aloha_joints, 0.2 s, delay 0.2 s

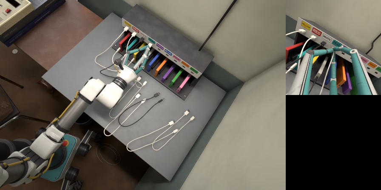R joints -4 -9 16 108 13 -16 70, 629 -385 147, 97 -22 -7, -22 -98 0, 0, tips 0 -4 198, 7 -1 200, -6 4 200. Torso joints 465. Base. Camera 180 -464 841, 32 3 -95, 33 -94 8
[-0.076, -0.154, 0.278, 1.893, 0.219, -0.282, 1.228, 0.00, 0.000, -0.004, 0.198, 0.007, -0.001, 0.200, -0.006, 0.004, 0.200, 0.465, 0.000, 0.000, 0.000]

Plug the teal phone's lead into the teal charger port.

[-0.090, -0.157, 0.278, 1.911, 0.218, -0.287, 1.229, 0.15, 0.000, -0.018, 0.200, 0.018, 0.011, 0.199, -0.018, 0.010, 0.199, 0.465, 0.000, 0.000, 0.000]
